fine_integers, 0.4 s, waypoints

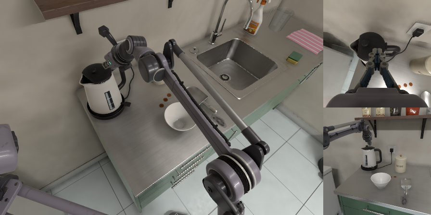R 486 485 1179, 36 61 -70, 86 -51 0, 0. Camera -10 217 1643, 59 5 -81, 16 -98 6
48551,48485,117901,-22555,-12789,-9378,0

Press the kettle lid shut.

45470,50426,115735,-22548,-12791,-9351,0
